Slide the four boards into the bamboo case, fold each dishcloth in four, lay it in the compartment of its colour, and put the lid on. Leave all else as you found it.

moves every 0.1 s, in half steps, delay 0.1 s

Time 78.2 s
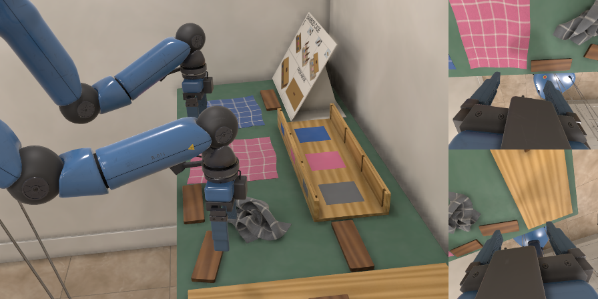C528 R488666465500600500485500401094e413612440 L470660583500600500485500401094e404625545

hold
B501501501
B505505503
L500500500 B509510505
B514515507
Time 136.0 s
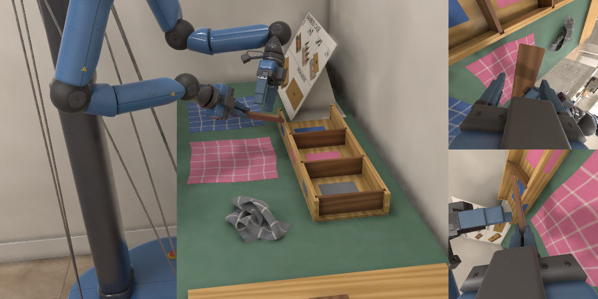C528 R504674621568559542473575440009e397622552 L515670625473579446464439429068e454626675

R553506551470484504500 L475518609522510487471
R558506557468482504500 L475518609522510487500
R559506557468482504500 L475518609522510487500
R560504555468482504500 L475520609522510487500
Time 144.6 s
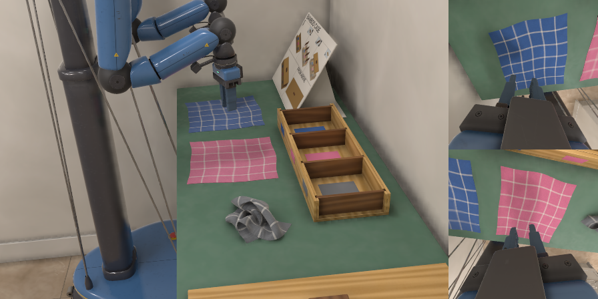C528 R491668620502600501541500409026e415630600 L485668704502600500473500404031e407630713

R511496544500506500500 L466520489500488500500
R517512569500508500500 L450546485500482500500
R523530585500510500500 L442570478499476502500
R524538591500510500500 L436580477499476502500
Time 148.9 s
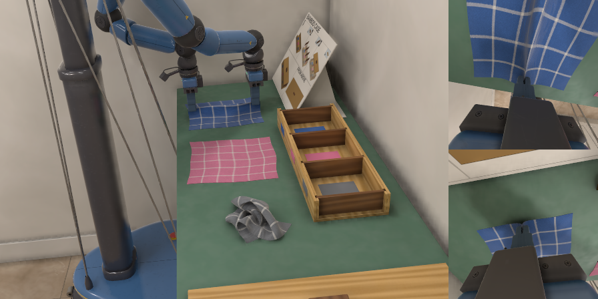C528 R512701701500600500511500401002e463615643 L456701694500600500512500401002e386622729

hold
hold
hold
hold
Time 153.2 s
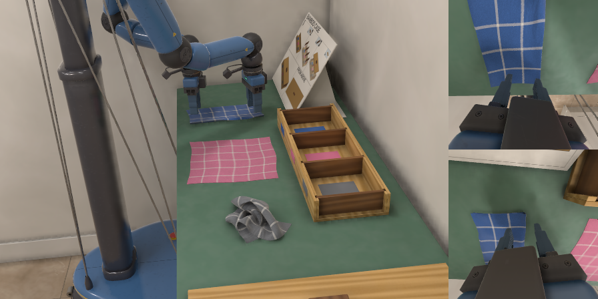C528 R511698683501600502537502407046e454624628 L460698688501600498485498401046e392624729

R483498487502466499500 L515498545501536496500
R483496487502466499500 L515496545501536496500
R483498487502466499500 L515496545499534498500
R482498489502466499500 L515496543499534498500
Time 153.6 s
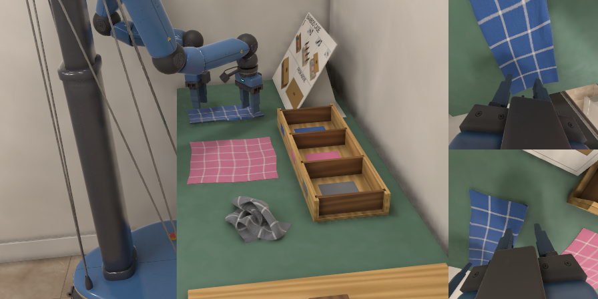C528 R507698680502600505560503420046e450627623 L463698699502600496459497409046e386623722

R482496491502466499500 L516496541499536498500
R479496492501464498500 L517498538499536498500
R479496494502464499500 L517498529499536498500
R478496498502466499500 L520496518501536498500
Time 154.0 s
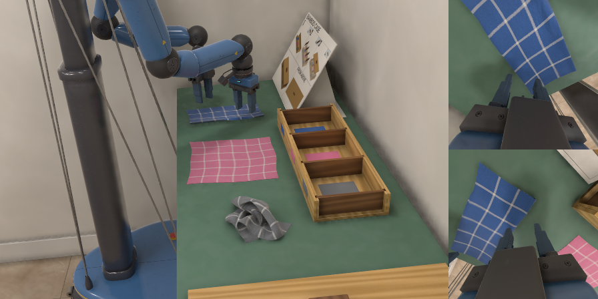C528 R503697678502600506580503440046e446628620 L467697707503600493436496423046e386624712

R476496504503466497500 L523494508501536496500
R473496507503466497500 L525494500499534498500
R473494509502466499500 L527494493499534498500
R472494511502466499500 L528492489499536498500
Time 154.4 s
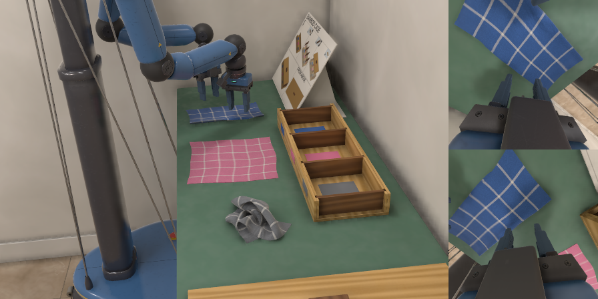C528 R497696679501600509593502463046e442629617 L472696709503600492418497443046e391626710

R472494511502466499500 L528494489499536498500
R472492511502466499500 L528494489499534498500
R472494511502466499500 L526494488497534497500
R472494511502466499500 L526492488497532497500
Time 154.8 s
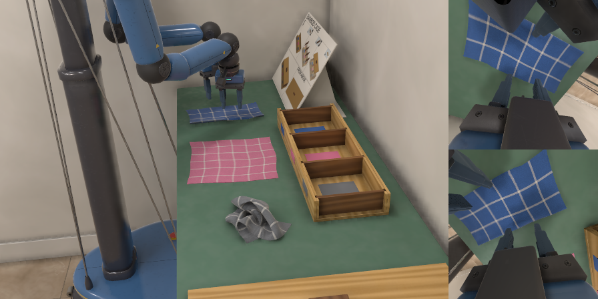C528 R491694682500599511599501489046e439630615 L478695706502599490405499468046e397628711

R475494510501470498500 L523494490499528498500
R481496508501478498500 L517496492500522500500
R488498505502486501500 L511498497500514500500
L506498500
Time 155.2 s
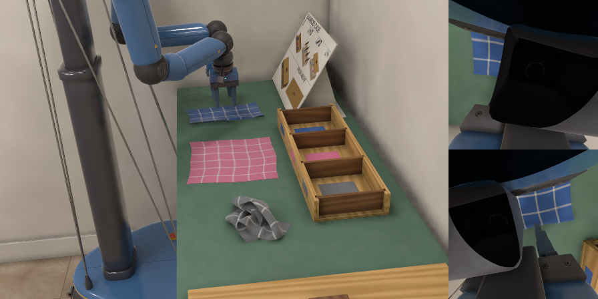C528 R486694684499599512600500510046e437630614 L483694704501599489401499487046e402629711

R498500499500498500500
hold
R500498500
R500500500 L498500499500502500500
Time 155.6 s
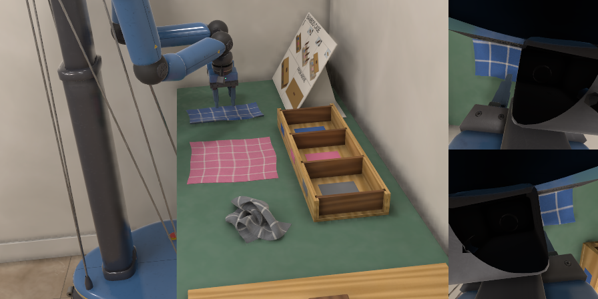C528 R486694684499599512599500512046e437630614 L483694704501599488401500488046e403629711

R500508500e500510500 L500508500e498508499
R500522500e500522500 L500522500e498522499
R500526500e500528500 L500526500e498528499
R502518501e500522500 L500520500e498522499
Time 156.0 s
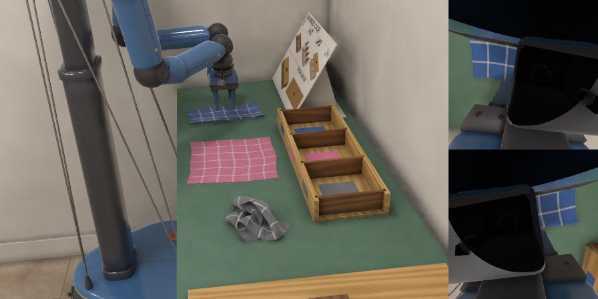C528 R486697684499599512599500512046e437632614 L483697704501599488401500489046e403631711

hold
R500500500
hold
hold
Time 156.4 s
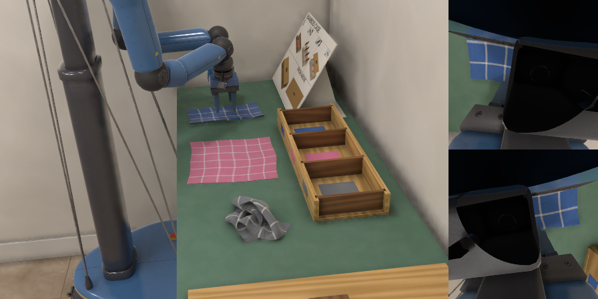C528 R486698684499599512599500512046e437635614 L483699704501599488401499489046e403634711

hold
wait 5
R497518495500502500500 L497516503
R496536493 L497534505499500498500
R498536493 L497536503
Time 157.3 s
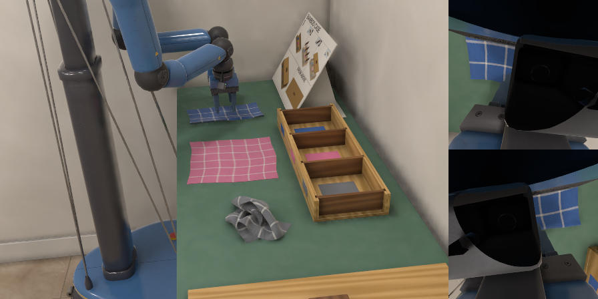C528 R485700684499599512599500511046e437635614 L483700704501599488401500489046e403634711

R501530498500500500460 L499530502500500500460
R500518500500500500460 L500518500500500500460
R500508500500500500490 L500506500500500500460
R500504500500500500490 L500506500
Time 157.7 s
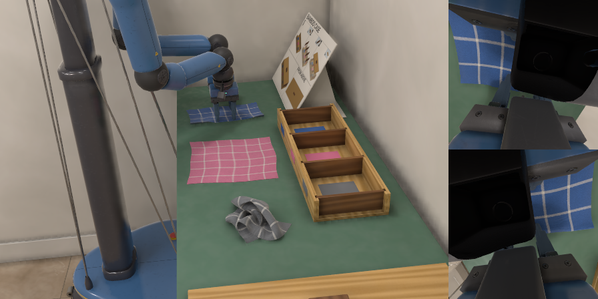C528 R485706683499599512599500511044e437635614 L483706705502599488401500489046e403634711

R501504498500500500490 L500506500500500500490
R501504498500500500490 L500506500500500500490
R500504500500500500490 L500506500500500500495
R500504500500500500490
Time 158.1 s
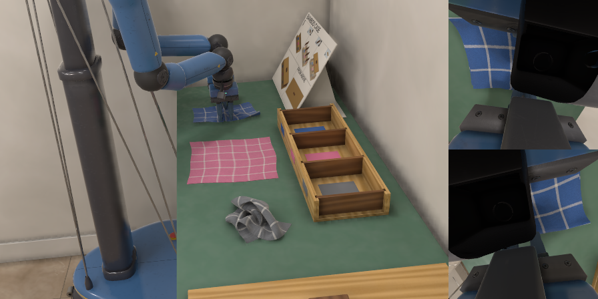C528 R485706683499599512599500511027e437635614 L483706705502599488401500489006e403634711

R500504500500500500490
R501504498500500500491
R501504498499500502493
hold
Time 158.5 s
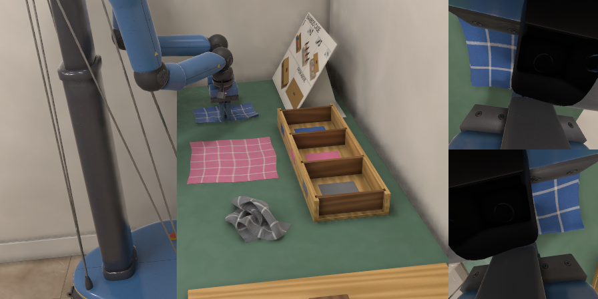C528 R485706683499599513599499511009e437635614 L483706705502599488401501489004e403634711

R501502498 L500502500
R501488498 L500488500
R500472500 L499472502
R500468500 L499468502
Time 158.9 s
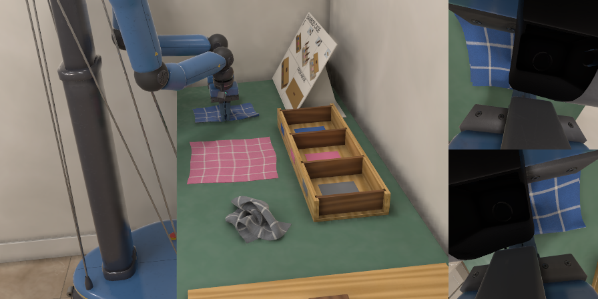C528 R485705683498599512599500511007e437635614 L483705705502599488401500489004e403634711

R498474499 L498474499
R498486499
L498496499
L500500500
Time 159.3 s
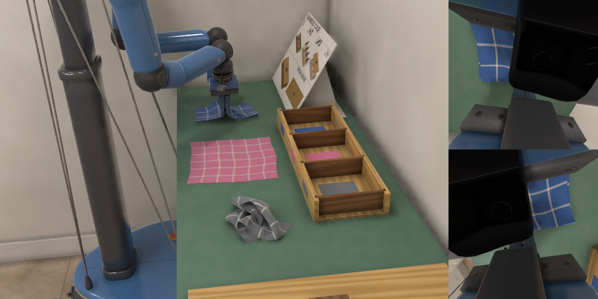C528 R485700683498599512599500511007e437635613 L483700705502599488401501489004e402634711

hold
R500498500
hold
R502484492499500496500 L502484494499500496500
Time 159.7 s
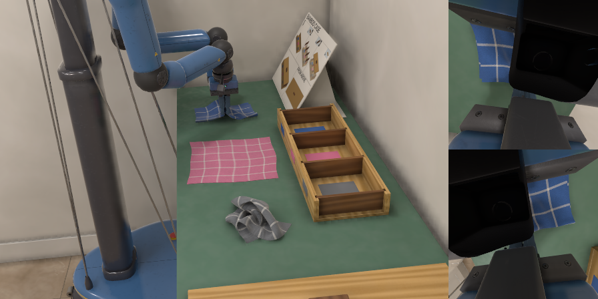C528 R485700683498599512599500511007e437635613 L483700705502599488401500489004e402634711

R509456482501500490500 L509456482501500490500
R517434465502500484500 L517432465502500484500
R526422449502502478500 L528420449501500480500
R534430433500502475500 L536430433500500477500
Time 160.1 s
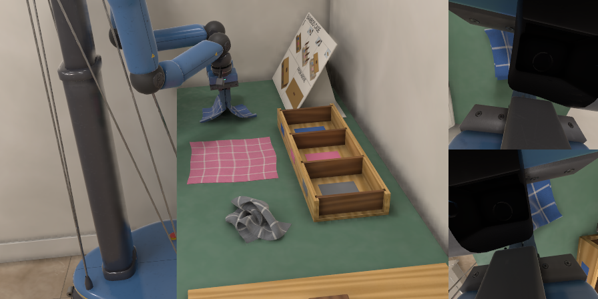C528 R487691679506599513599493511007e434636609 L485691701509599489401508489004e400634713

R545452417502502478500 L544452419502502478500
R552470406502502478500 L551470408502502478500
R553478402502502478500 L554478405499502479500
R553480402501502480500 L554480405501502480500
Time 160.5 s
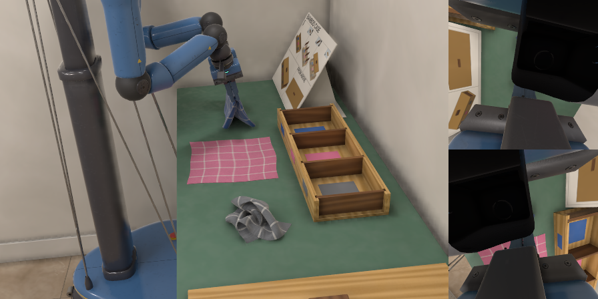C528 R497679661523596515597475509007e425636600 L494679683526596490404525490004e406635717

R551482402499502479500 L552480404501502480500
R553482402500502477500 L554482405501502480500
R554482405502502478500 L556484407501502480500
R563490417501502482500 L565490418501502482500
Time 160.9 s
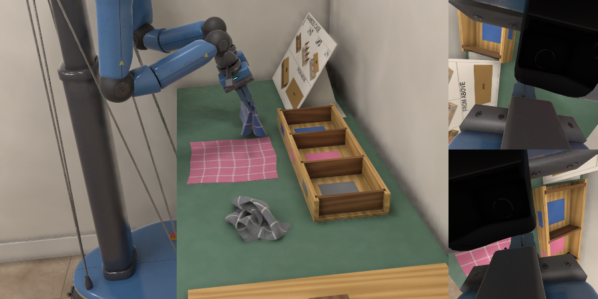C528 R508675640538591515592460507007e414635597 L506675662540591491408540492004e419636713

R578502438499502487500 L580502440501502488500
R590514464 L591514468502502494500
R594526488 L595526492
R590530503499500502500 L592532506499500502500
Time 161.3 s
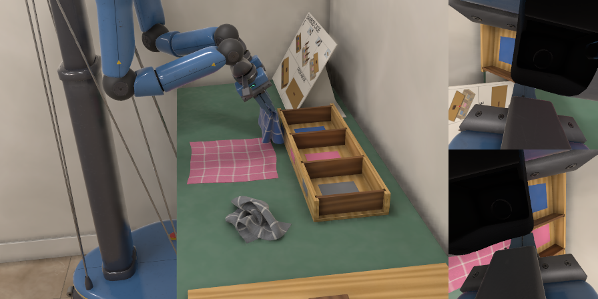C528 R524675625547587516587452506006e420636602 L523675648549587491413548494004e433635702

R581530507 L584532510
R573530507 L578532510
R569532504 L574534511
R565532505 L568536510
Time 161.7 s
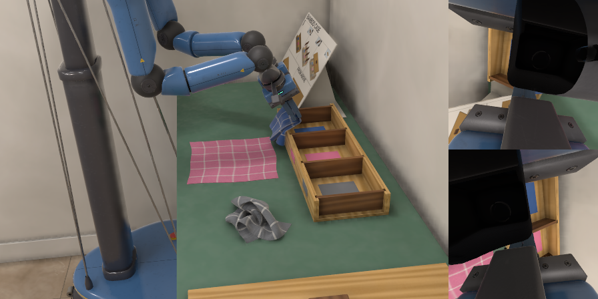C528 R544682626546588516588453506007e438636605 L542682648548587491412547494004e446632696

R559532505 L560538509
R549534503 L551536509
R539532502 L543534509
R532532502 L535534507
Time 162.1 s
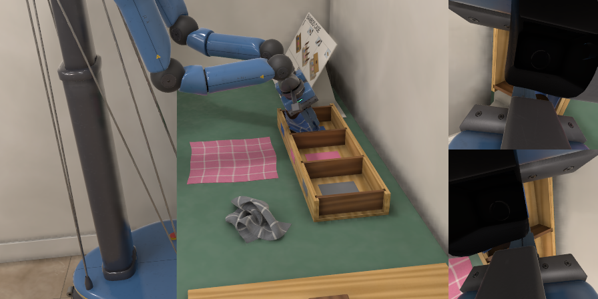C528 R557690627546588516588453506007e451633607 L555690649548587491412547494004e457627692

R531534502 L532534504
R529532501 L528532503
R526528503 L524530504
R518520501500500500520 L515520504500500500523
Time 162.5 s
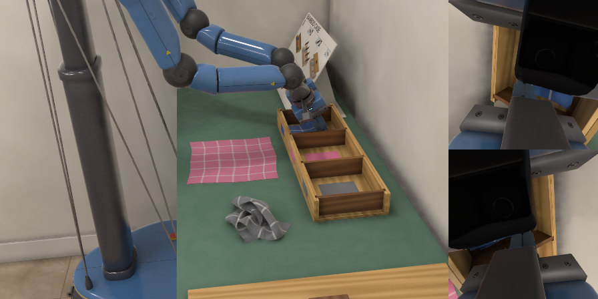C528 R564698628546587516588453506007e459631608 L563698650548587491412547494004e466621689

L508506502
hold
hold
L498498499
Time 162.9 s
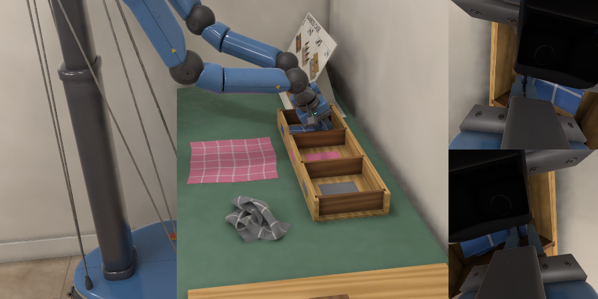C528 R567701628546588516588453506027e463630608 L565700651548587491412547494017e470618688

R499498502
hold
R500500500
hold
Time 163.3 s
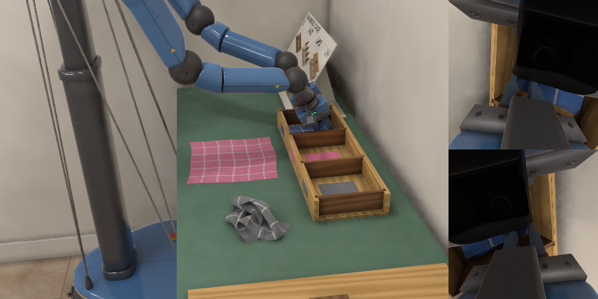C528 R566700628546587516588453506027e463630608 L565700651548587491412547494027e470619688

hold
R496470499 L496468501
R490438497 L489436501
R481418493 L478416507
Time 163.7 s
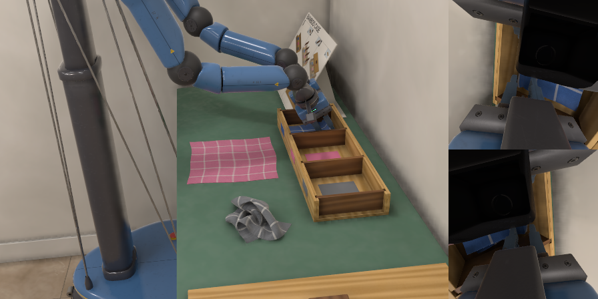C528 R566696628546587516588453506027e461630608 L564695651548587491412547494027e468620689

R467414485 L462412513
R445430473500502500500 L437432521499498502500
R426456468499504502509 L413460531499494502509
R430480490503514505500 L407486538497484503500
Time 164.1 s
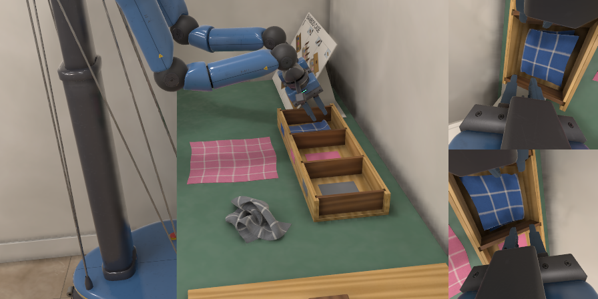C528 R556680623546588515588453505027e452633606 L553679654547588491412547492027e456627694

R447496521506528510500 L413504539496474509500
R465504540505534512500 L422514537493468511500
R477508548506534510500 L431520535493466511500
R480508551506532510500 L433522534493466513500
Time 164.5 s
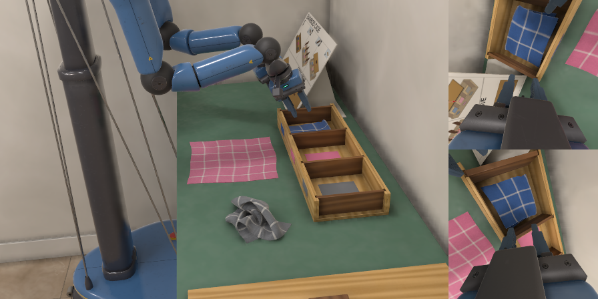C528 R546678628543590509590459485036e443635606 L534680663544590497413541473036e440634701

R478508550505532512500 L432520532493464513500
R477508550505534512500 L430518531493464511500
R477506550506534510500 L430516531493466511500
R479504550508534510500 L429518533495466511500
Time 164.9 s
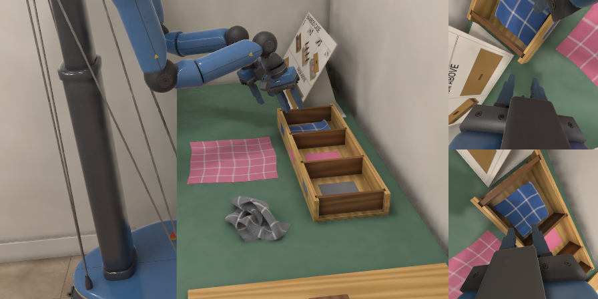C528 R541680639537593502586467461036e445635609 L519684670536593502421532448036e430636707

R478506550508534510500 L431518534495466511500
R479508550506532510500 L432518532493466513500
R478508550505532512500 L432518530493466513500
R478506552507534512500 L432518532493466511500
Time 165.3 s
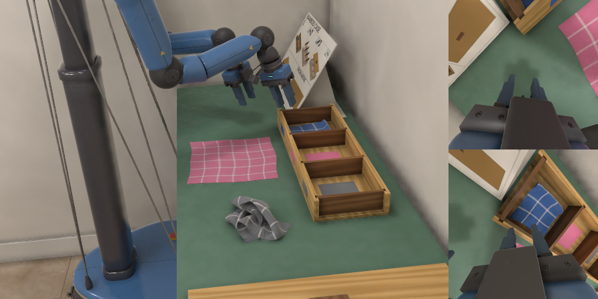C528 R536682651530595498575475438036e448634613 L504688677527596505435522427036e420636712

R478506552506534510500 L430518531493466511500
R476506552506534510500 L430518531493466511500
R478506552508534510500 L430516529493466511500
R478506550508532510500 L430516529493466511500
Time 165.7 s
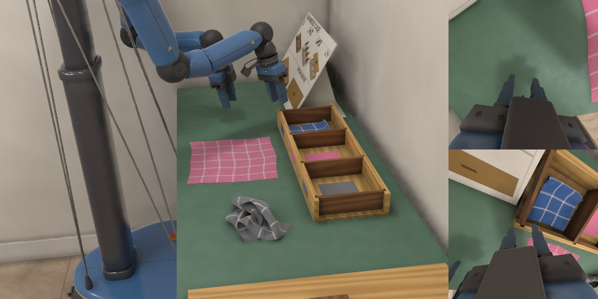C528 R531683662521598495557484420036e452632619 L488692684517598506455513411036e409635718

R478506552506532510500 L430518531493466513500
R478506552506534510500 L432518530493466513500
R478506552505534512500 L433516528493466511500
R478506552507532512500 L435514528494468509500
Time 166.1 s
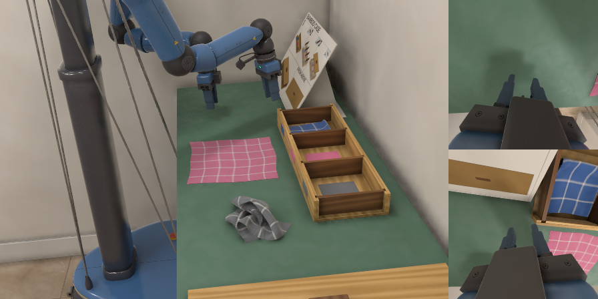C528 R526685674512599496536491407036e456629625 L473696691507600504480505402036e398632723

R478506552508532510500 L440514525494472509500
R475512555506534510500 L454512519496478507500
R475520557506532510500 L472506511498486506500
R479538556504524507500 L486502505499492504500
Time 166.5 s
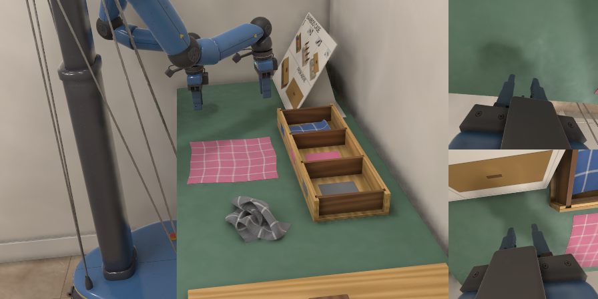C528 R521687686503600498511497401036e460626632 L461699696501600500499500400036e388628725

R482554551503516505500
R486548536
R492532521502502501500
R496516507 L500500500
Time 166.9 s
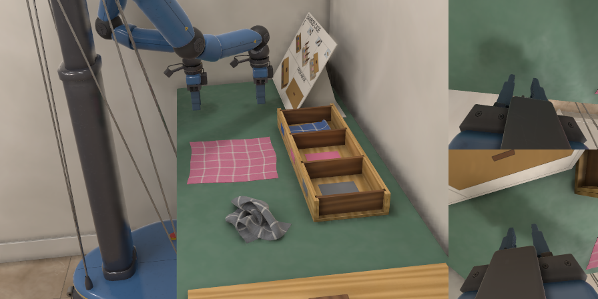C528 R517698696500600499501499400036e463622639 L460699696500600500502500400036e387628725

hold
hold
hold
hold
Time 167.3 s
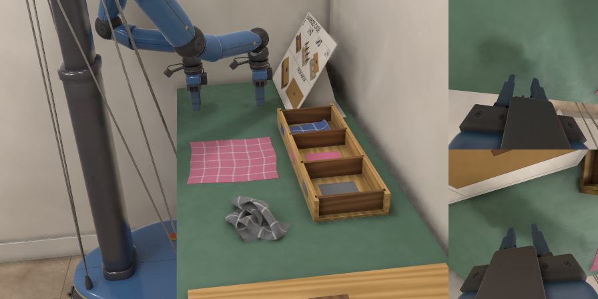C528 R517699696500600500501500400036e464621640 L460699696500600500502500400036e387628725

B500496500
R500500500 B499488500
B499478500
B498470500
